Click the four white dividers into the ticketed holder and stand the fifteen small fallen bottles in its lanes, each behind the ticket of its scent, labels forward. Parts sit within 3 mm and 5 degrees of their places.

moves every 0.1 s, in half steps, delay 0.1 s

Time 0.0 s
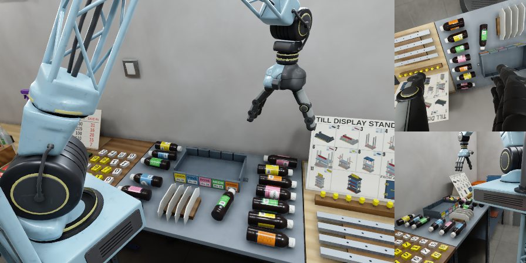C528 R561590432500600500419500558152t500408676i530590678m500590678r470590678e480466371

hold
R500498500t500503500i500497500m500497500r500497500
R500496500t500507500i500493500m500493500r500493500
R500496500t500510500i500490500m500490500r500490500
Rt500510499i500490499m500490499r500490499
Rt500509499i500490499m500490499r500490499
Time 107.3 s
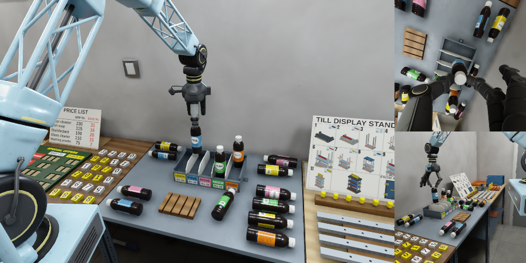C528 R493616492497600505504496600020t500477676i530595676m500521678r470594676e448482403

R513502519
R504498507
hold
hold
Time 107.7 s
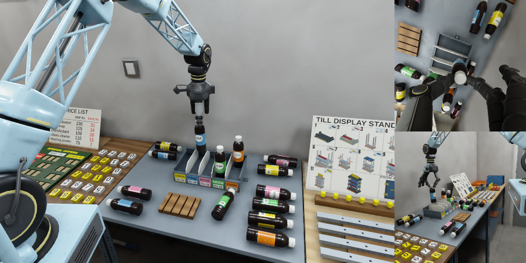C528 R496617496497600505504495600020t500477676i530595676m500521678r470594676e451486407

R499500498
R502508499501500504500
R505518502501498508500
R508528504501498508500
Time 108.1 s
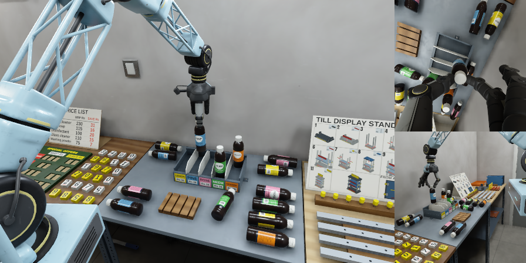C528 R496618496496600505504495600020t500477676i530595676m500521678r470594676e451486407

R506532504
R499532504
R499528504
R501518502
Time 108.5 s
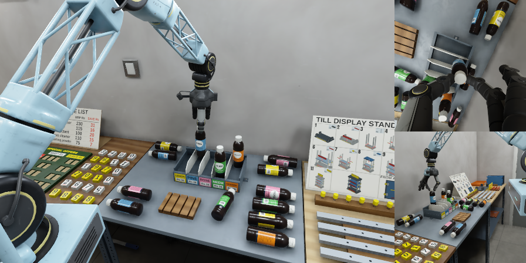C528 R496625497493600505503495600020t500477676i530595676m500521678r470594676e455491409

hold
hold
hold
R500508500
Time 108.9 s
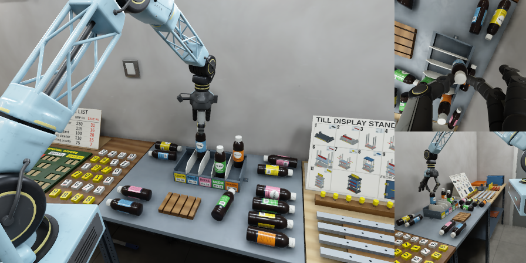C528 R497627498493600506503495600020t500477676i530595676m500521678r470594676e456492410

R500520500
R498524501
R499520503
R498514501
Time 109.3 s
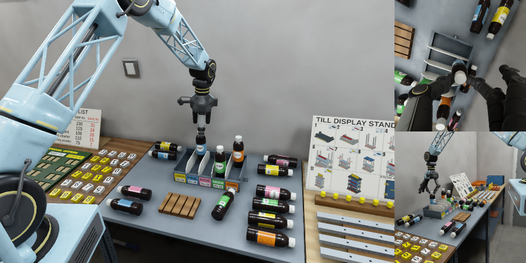C528 R496631498493600505503495600020t500477676i530595676m500521678r470594676e457494412

R500512500
R500508500
R500506500
R500506500
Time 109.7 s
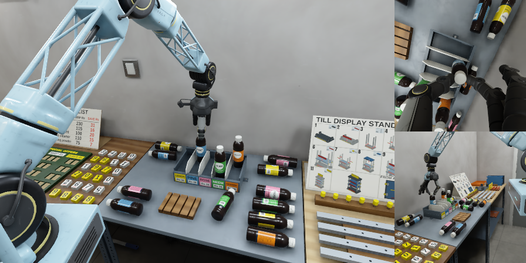C528 R496633498493600506503495600020t500477676i530595676m500521678r470594676e457495413

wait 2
R500506500t500507498m500489496
R500508500t500499500m500499500
Rm500501500
R500506500t500499500
R500494500t500499500m500501500
